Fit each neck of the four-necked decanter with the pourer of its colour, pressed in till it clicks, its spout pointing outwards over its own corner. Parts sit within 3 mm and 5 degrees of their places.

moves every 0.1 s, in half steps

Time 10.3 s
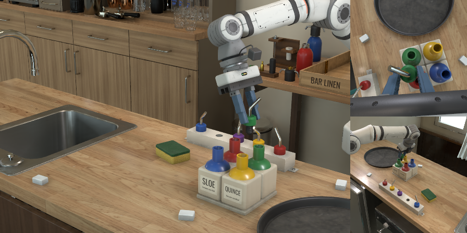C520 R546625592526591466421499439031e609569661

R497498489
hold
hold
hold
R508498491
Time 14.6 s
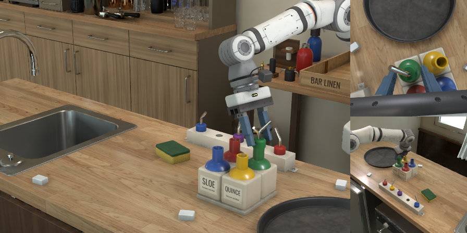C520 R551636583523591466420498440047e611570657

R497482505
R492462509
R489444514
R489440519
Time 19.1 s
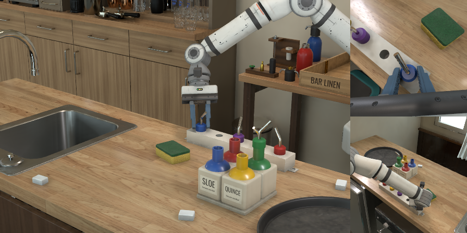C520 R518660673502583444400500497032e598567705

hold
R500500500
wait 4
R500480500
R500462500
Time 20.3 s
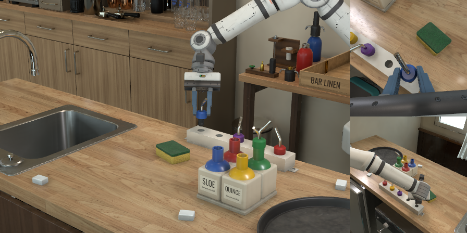C520 R518647670493581442400497508031e605560704

R511454453489536510500
R513458447489536510500
R510462443489538510500
R510466441489538510500
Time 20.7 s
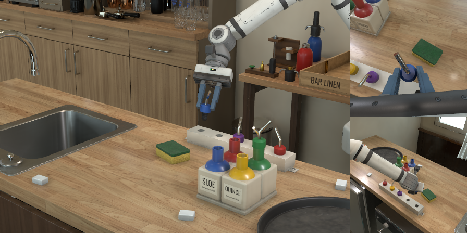C520 R521639659472575440406492534031e616550700

R510470441489538510500
R510474441488538509500
R509484438489540507500
R507492434491540507500
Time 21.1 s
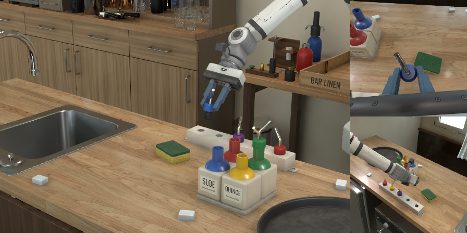C520 R522634647452568445419490558031e626544695

R508496432492540505500
R507498434493540503500
R507498434495540501500
R506500431496540500500
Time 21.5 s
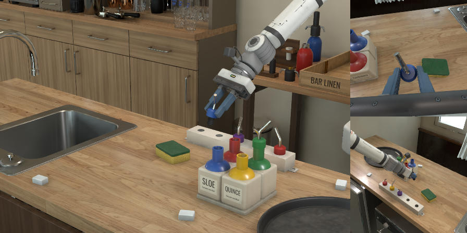C520 R524634633437565458439492579031e631543687

R506502431496542500500
R505498433497542498500
R504494435497540498500
R505492433498540496500
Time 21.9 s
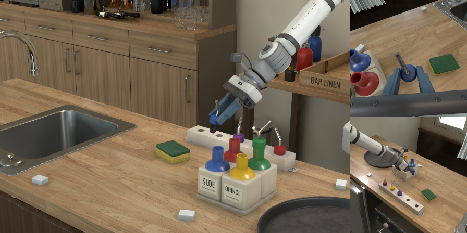C520 R525634619428565475464496593031e633545677

R503488432497540493500
R503482432497540493500
R505476433498540492500
R506474431498540492500
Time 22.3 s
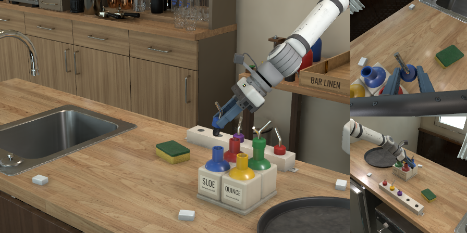C520 R526630606428569494491499600031e631549666

R509472431497540489500
R511472430497540486500
R516474430497538486500
R519480430497538486500
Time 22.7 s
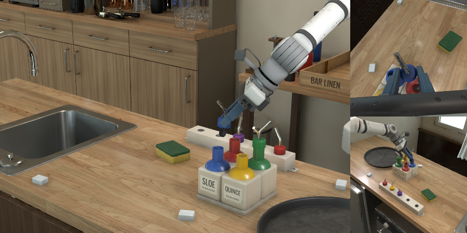C520 R529625591436576511518501598031e628559653

R521486433497534486500
R520492440495530485500
R517496452495524488500
R513498466498518492500
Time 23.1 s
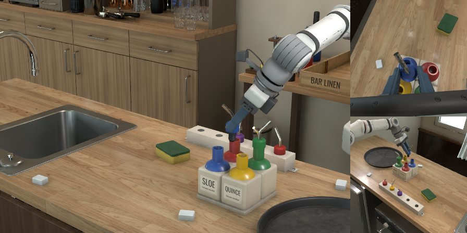C520 R533624580446582521538501593031e623573640

R507500484
hold
hold
hold
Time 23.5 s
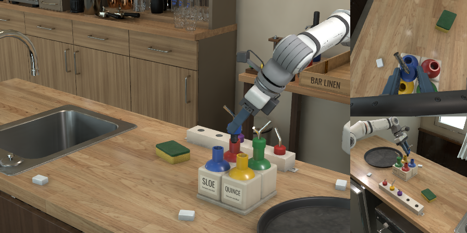C520 R533624579448582522540501592031e622577638

hold
R488498505
R478498510498502499500
R466502515
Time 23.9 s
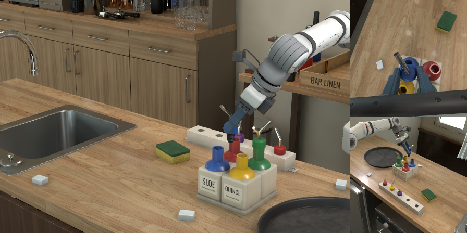C520 R530624580448583522541501591031e621578638

R462506517497500501500
R468510514
R477512512
R487516506
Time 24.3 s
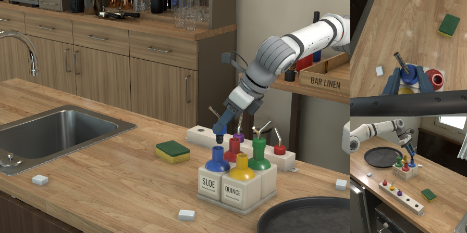C520 R524626582448583521540502591031e618581639

R495520501
R499524502
R500528500
R500530500
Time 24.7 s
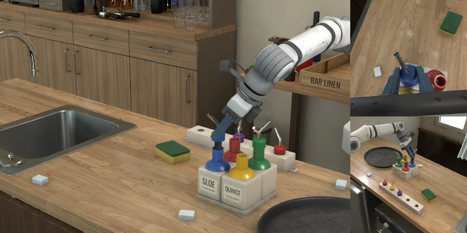C520 R524631582448583521540502592031e617581639

R500530500
R502528501
R502524501
hold
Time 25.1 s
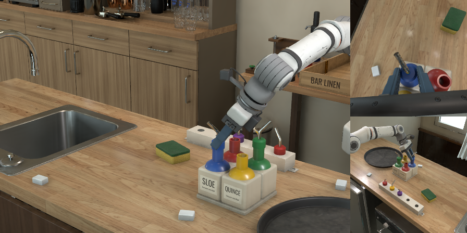C520 R524635582447582521540503592031e617582639

R502508501
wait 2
R501516503
R501524503
R501532503
R501538503
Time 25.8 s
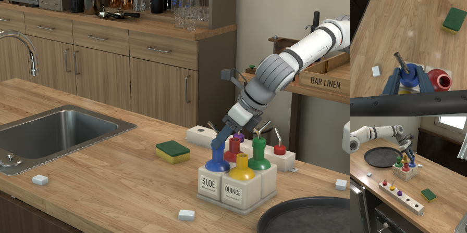C520 R524635582446582520540504592031e617581639

R501540503
hold
R501528503
R501516503
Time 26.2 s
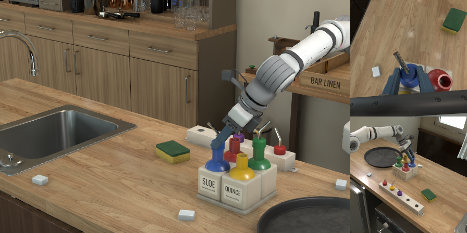C520 R524636582445581521540504592031e617581639

R501506503
R501496503
R501494503
hold
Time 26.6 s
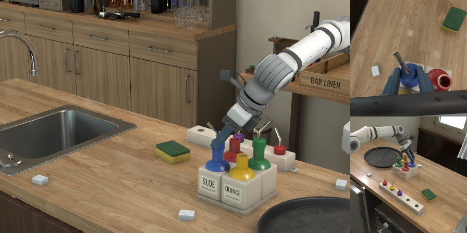C520 R524636582447582521540503592031e617581639

hold
R501494503500500500516
hold
hold
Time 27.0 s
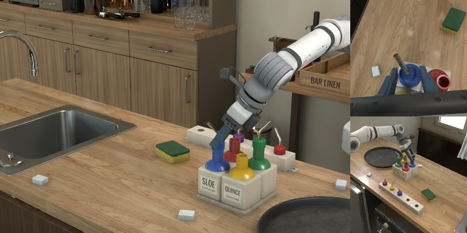C520 R524635583447582520540503592046e617581639

hold
hold
hold
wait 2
R507482497
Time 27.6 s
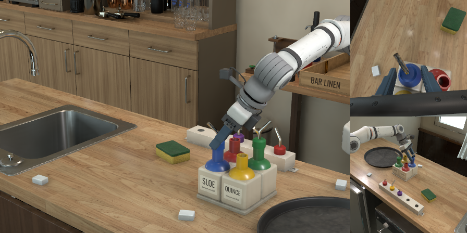C520 R524635583447583521540503592047e617581639

R515462495
R521444492
R526438495500498500500
R538444511502492501500
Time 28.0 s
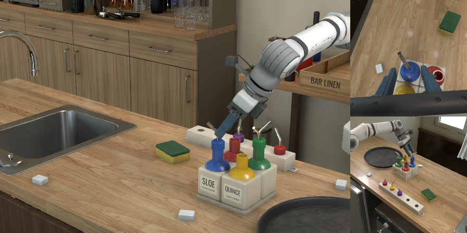C520 R528626581447583520540503592047e620578639

R551456532501484503500
R564474557501480503500
R570494570502478501500
R572516578503476499500
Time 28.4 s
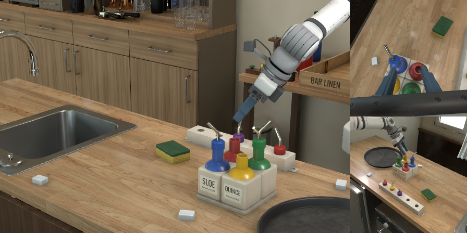C520 R539620590443581514528502596047e632557652

R575526582503476499500
R576534583503476499500
R577540578501476498500
R577546574502476497500
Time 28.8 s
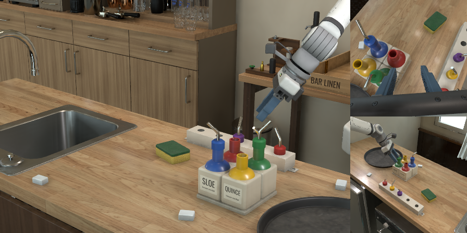C520 R554626606441581505510501599047e645543668

R577548574502476497500
R580548573502476497500
R578548572502476497500
R572544566502476497500
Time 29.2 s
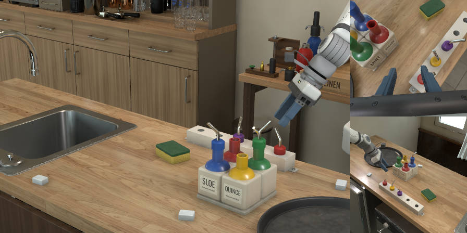C520 R570636620442582496493500600047e655536680

R565540559500478496500
R552532545500484496500
R538524534499488497500
R520514517501494498500
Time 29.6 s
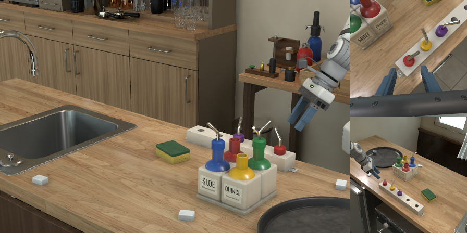C520 R581643630445583489481500598047e661533688

hold
hold
hold
hold
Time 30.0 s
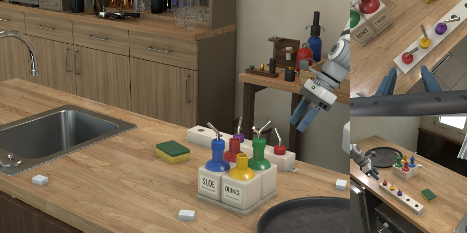C520 R582643631445583489480500598047e661533688

R488516497
R475536492
R461552488
R459554487
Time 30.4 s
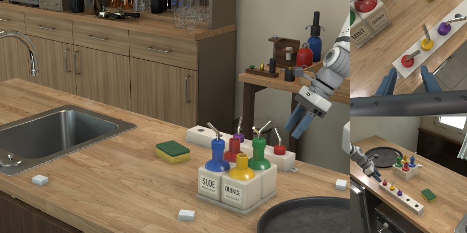C520 R577649629445583489480500598047e655535683

R465550493
R471542494
R480532495
R486522496
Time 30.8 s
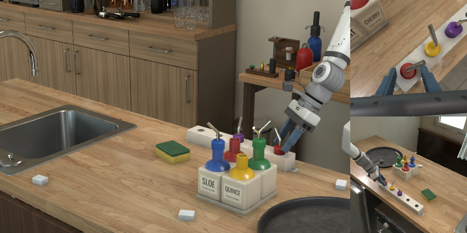C520 R571658628445583489480500598047e647539676

hold
R497502501
hold
R500500500500500500460
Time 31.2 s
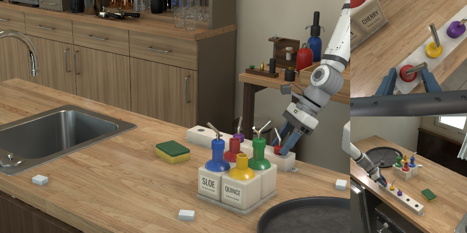C520 R570660628445583489480500598047e645540675

R500500500500500500460
R500500500500500500460
R500500500500500500460
R500500500500500500464
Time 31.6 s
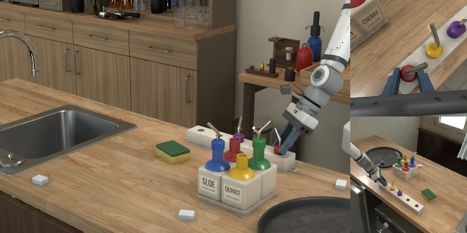C520 R570660628445583489480500598032e645540675

hold
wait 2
R500488500
R500474500
R500464500
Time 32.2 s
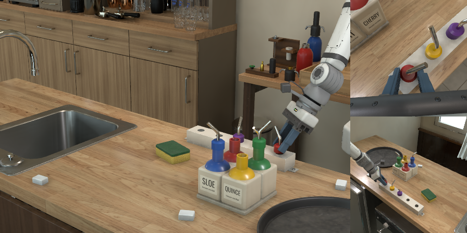C520 R570658628445583489480500598031e647539676

R498458499
R492450490499504502500
R483440478501510503500
R468436460501516503500
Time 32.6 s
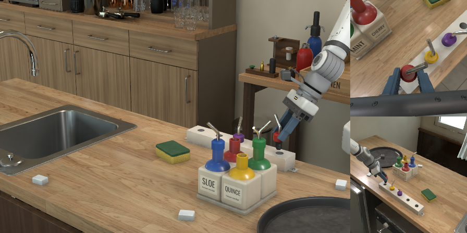C520 R568648626444582490483500599031e651537680

R455436443501520503500
R446440431502520501500
R443444427502520501500
R443448427500520500500
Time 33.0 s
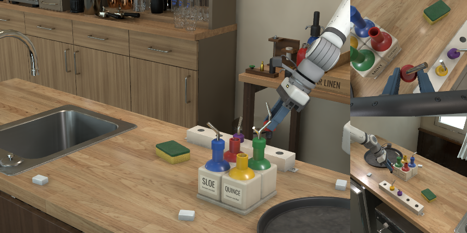C520 R559635613443582499497499600031e647540673

R445450428500520500500
R450456431501518498500
R456462437498516499500
R465472449498512499500
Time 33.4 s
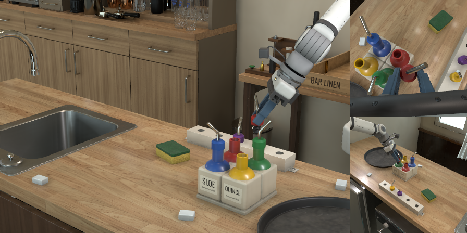C520 R549626600445583506510499600031e639548662

R477478465500508500500
R488488481
hold
hold
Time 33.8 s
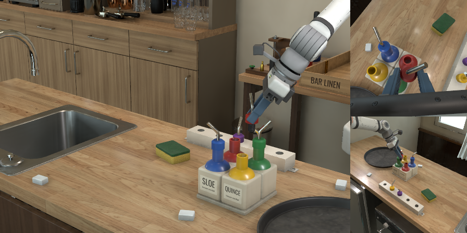C520 R545623595445583508513499599031e636551658

hold
R500500500
R493500500
R480498502
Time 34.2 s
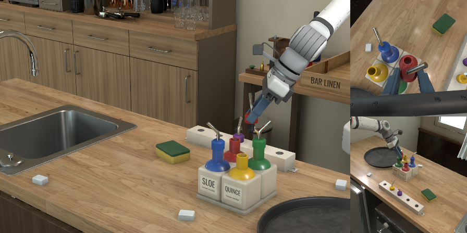C520 R545623595445583508513499599031e636551658

R467502504
R460504504497500501500
R463508504
R470512503
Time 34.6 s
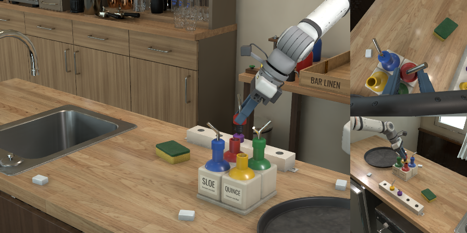C520 R537625596445583508513500599031e632554657

R482516503
R490518501
R497522501
R500526500
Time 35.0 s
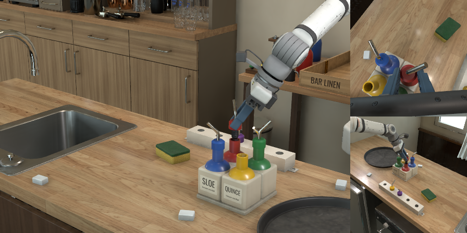C520 R535629596445583508513500599031e630556656

R502530501
R500530500
R501530503
R502526501
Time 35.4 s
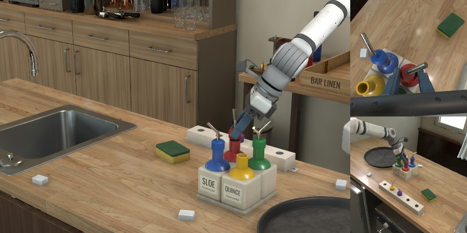C520 R535635596445583507513500599031e629557655

R502518501
hold
hold
R500516500
R502524501
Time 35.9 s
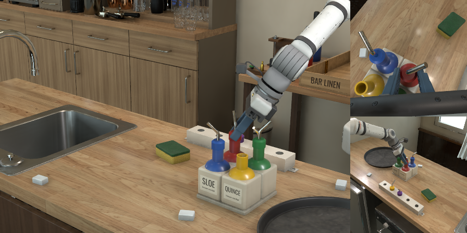C520 R535635596444583507513500599031e629557655

R501532503
R501538503
R499540502
R501538503
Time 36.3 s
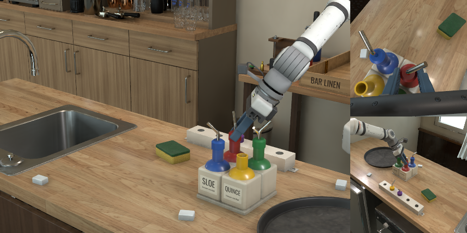C520 R535636596443582507513501599031e629557655

R501528503
R501518503
R501506503
R501496503
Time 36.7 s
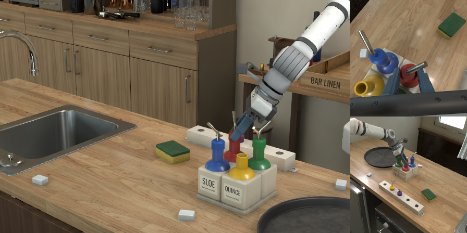C520 R535636596443582507513501599031e629557655

R501494503
hold
hold
R501494503501500498516
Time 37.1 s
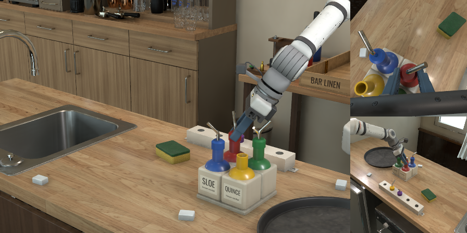C520 R535636596444583507513501599031e629557655

hold
hold
hold
R501502498
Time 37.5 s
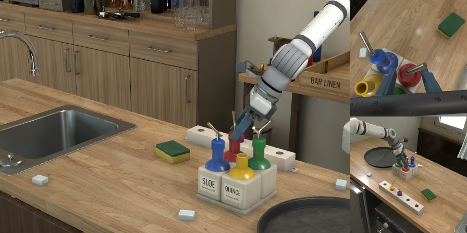C520 R535635596445583507513500599047e629557655

hold
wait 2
R510486499
R522468499
R533452496
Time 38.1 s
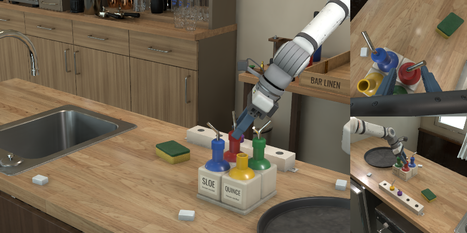C520 R536634596445583507513500599047e630556656

R537448501
R542460523499492497500
R549474550499482497500
R550496576499476495500
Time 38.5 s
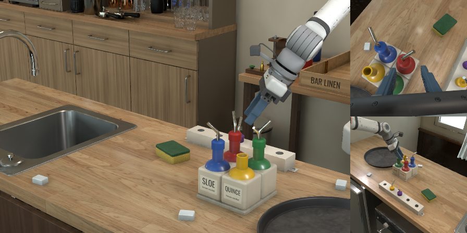C520 R545624600445584504507500600047e638548663

R546518590499474495500
R539536595500476496500
R538540597500478496500
R537542594500478496500
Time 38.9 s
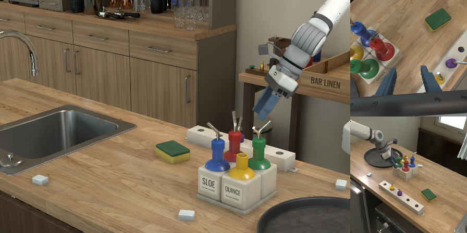C520 R554630618448585494490501599047e646539677

R535542593500480496500
R533542585501482498500
R530536574500484500500
R525528559500488500500
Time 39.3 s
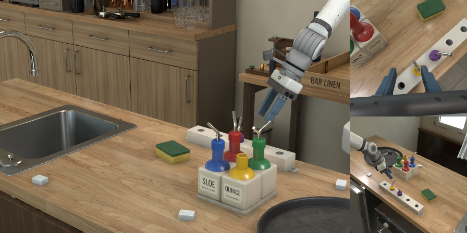C520 R561638635450586487477501597047e652535687

R518522543501492498500
R509512524503496499500
hold
R500500500
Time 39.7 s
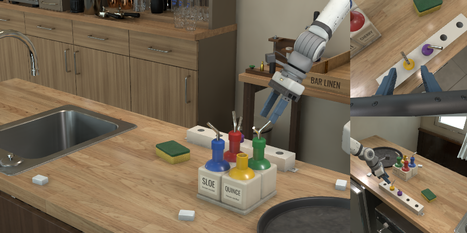C520 R563641641450586486473500596047e654534690

R500500500500500500500
R500500500
hold
R497510498
R490530497
